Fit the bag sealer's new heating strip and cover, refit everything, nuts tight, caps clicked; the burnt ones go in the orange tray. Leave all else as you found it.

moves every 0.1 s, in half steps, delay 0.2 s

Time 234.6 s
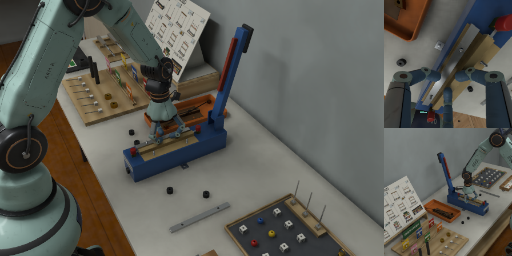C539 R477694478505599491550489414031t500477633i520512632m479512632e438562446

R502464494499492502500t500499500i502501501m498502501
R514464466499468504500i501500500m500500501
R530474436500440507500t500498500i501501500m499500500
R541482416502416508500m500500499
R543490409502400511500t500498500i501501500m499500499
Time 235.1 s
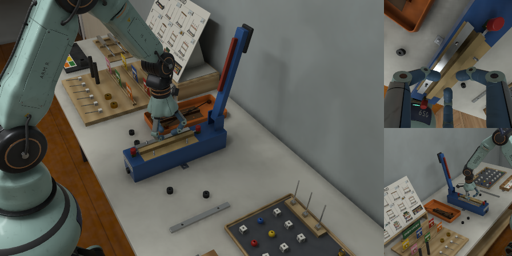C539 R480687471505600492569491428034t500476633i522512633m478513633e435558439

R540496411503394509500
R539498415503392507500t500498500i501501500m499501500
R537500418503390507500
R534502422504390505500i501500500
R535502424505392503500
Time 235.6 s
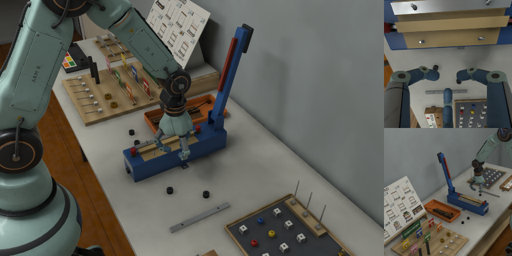C539 R490686447501600498599499516037t500473633i523514633m477513632e438556428

R535504424506390502500
R535512424504390501500
R535522424506392499500
R535538427508392498500
R532554432509394497500
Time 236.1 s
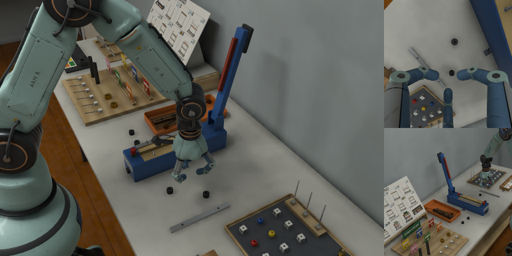C539 R499689427498600504539497592038t500473633i523513633m477514632e445558420

R526574445508396496500
R517584461506408495500
R508572481506434495500
R502550494502462497500
R501524498499484497500
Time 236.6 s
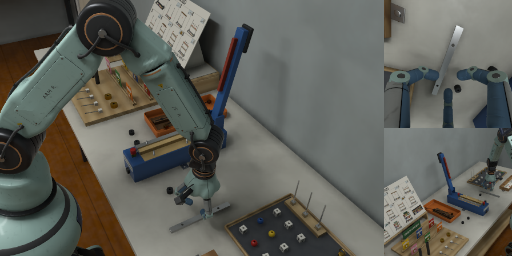C539 R505707414494599509457489590038t500473633i523513633m477514632e462571414

hold
hold
R500500500500500500500
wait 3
R499504502
R501508503
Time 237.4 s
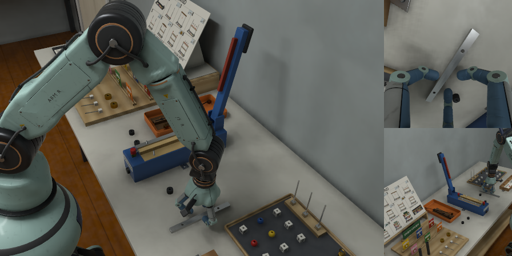C539 R505710414495599509451490586038t500473633i523513633m477514632e464573414

R501510503500502500500
R501510503
R499510502
R499510502
R499510502
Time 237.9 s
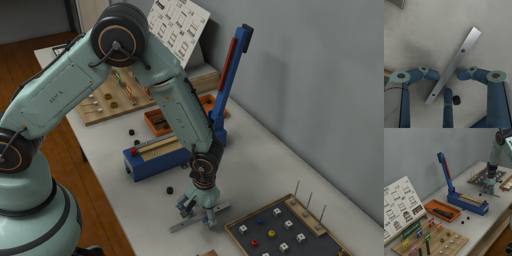C539 R505713414495599509451490587038t500473633i523513633m477514632e465574414

R500510500
R500510500
R500510500
R500510500
R500500500
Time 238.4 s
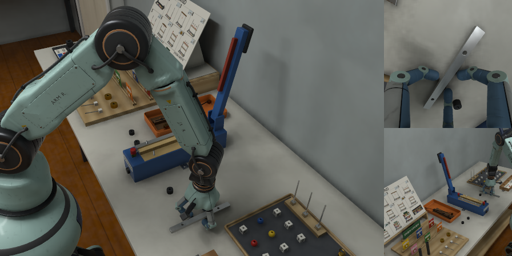C539 R505716415495599509451490587038t500473632i523513633m477514632e467576414

hold
Rt500499501
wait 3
Rt500505500i495498499m504497500
hold
Ri495497500m504497500
Rt500503500i496497500m504498500
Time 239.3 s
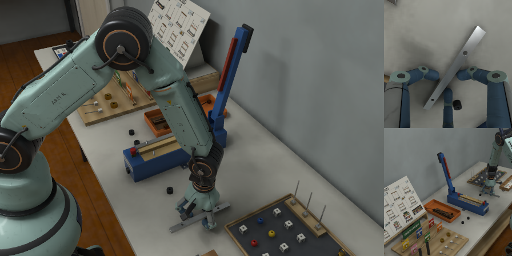C539 R505715415495599509451490587034t500475632i522513633m478513633e467576414

Rt500503500i496497500m504498500
Ri496497500m504498500
Rt500503500i496498500m504498500
Rt500498500i496498500m504497500
Ri495497500m504497500
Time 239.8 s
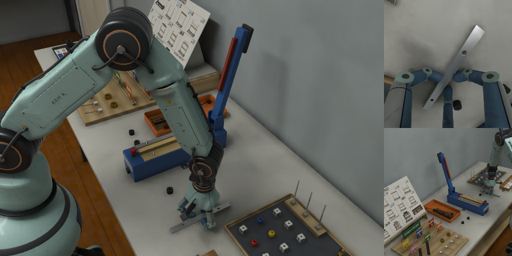C539 R505716415495599509451490587022t500480633i516509633m484510633e467576414

Rm505497500
Ri495497500m505497500
Ri495497499m505497499
Ri495497499m505497499
Ri495496499m505497499
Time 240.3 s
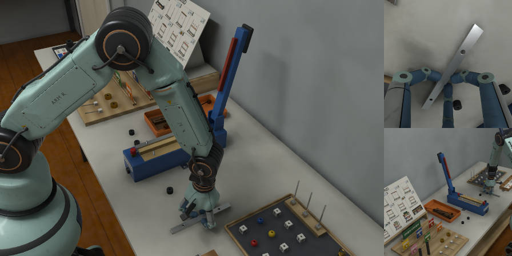C539 R505715415495599509451490587016t500477633i510507633m489507633e467576414

Ri495496500m504497500
Rt500503500i499499499m501499499
Rt500506498i497497496m503497496
Rt500508497i494496494m506496494
Rt500509496i492494493m508495493
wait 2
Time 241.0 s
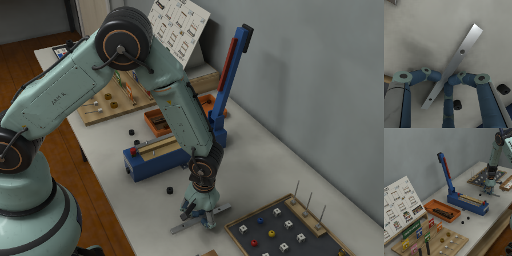C539 R505715415495599509451490587010t500478633i506505633m494506632e467576414

hold
R500488500
R500472500
R499454502
R498438506
R494418515
R487404530502500501500
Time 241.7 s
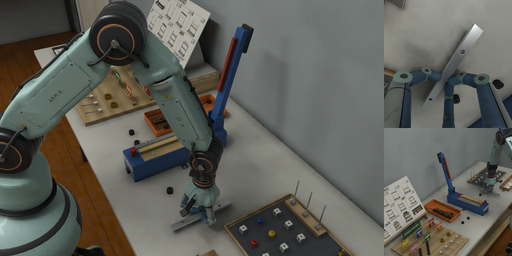C539 R505708415495599509451490587010t500478633i506506633m494506632e461570414

R476408549
R469422566
R464444584
R459464595
R456482599502498501500
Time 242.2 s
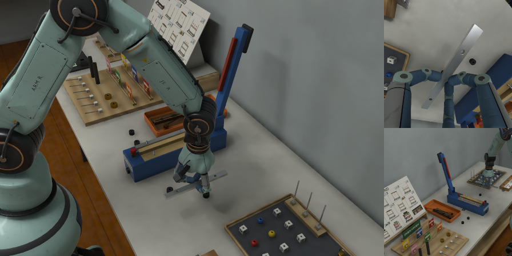C539 R499686427495599509452490587010t500478633i506506633m494506632e443557420

R454494602
R455500605
R456504603
R457510594
R463516582
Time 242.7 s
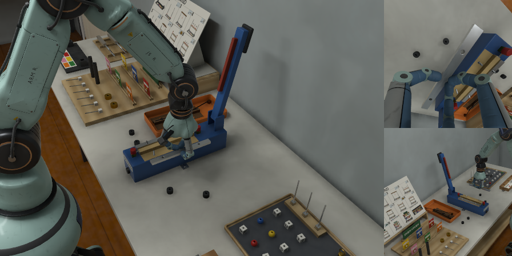C539 R488682455495599509451490586010t500478633i506506633m494506632e436555428

R477524555
R490528525
R498518506
R500506500502500501500
hold
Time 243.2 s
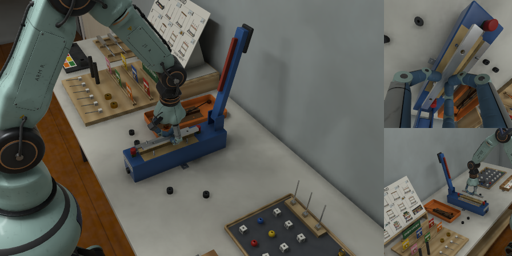C539 R481688470495599509451489586010t500478633i506506633m494506632e438558434

hold
R500504500
R500508500
R500510500
R498510499
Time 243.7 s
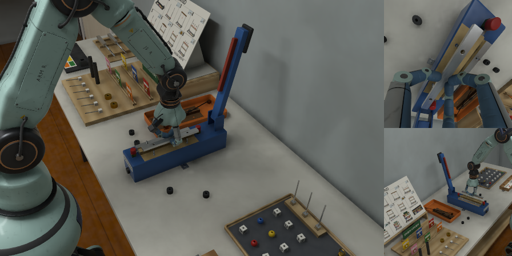C539 R481688470494599510451489586010t500478633i506506633m494506632e438558435

R498510499
R498512499
R498512499
R500510500
R500510500
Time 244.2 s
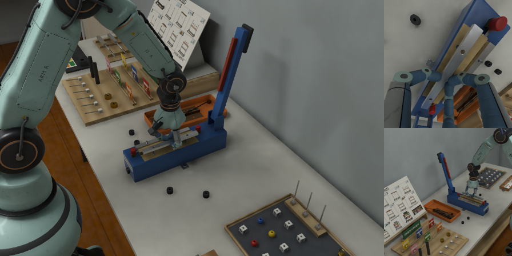C539 R481691470494599510451489586010t500478633i506506633m494506632e440559436

R500510500
R500510500
R500510500
R500512500
R500500500i493494494
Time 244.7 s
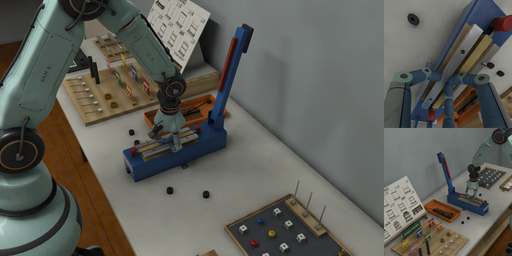C539 R481694470494599510451489586010t500478633i506506633m494506632e442561437

hold
hold
hold
hold
hold
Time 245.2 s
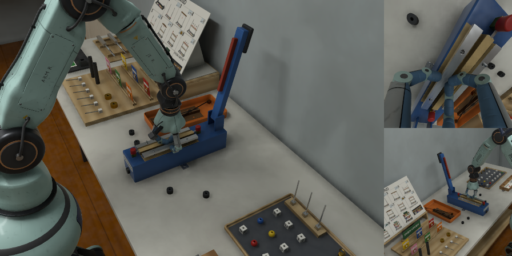C539 R481694470494599510451489586010t500478633i506506632m494506632e442561437

hold
Rt500506497i496495496m504496496
Rt500503498i505500499m495500499
Rt500500499i512505500m488505500
Rt500499500i514506501m486506501
Rt500498500i513506501m488505501
Ri509504501m494503501
Ri506503501
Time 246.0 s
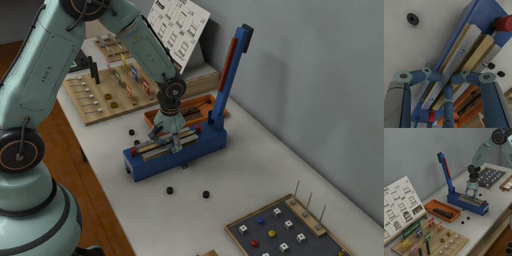C539 R481694470494599510451489586024t500478633i516510632m483510632e442560437

hold
Rm500500501
hold
Ri501500501
hold
Ri500500501
R500494500498500499500i499499501
R500482500495500497500
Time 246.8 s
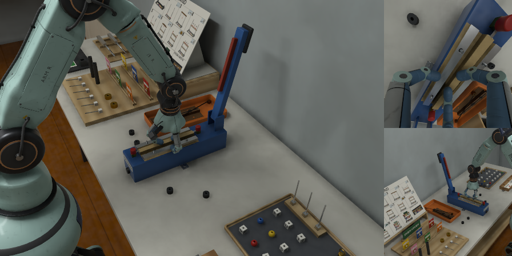C539 R481694470494599510451489586032t500476633i522513632m480512633e442560437

R499470502492500494500i498499500
R499460502490500493500
R500462500490500493500
R498472499491500496500
R500486500
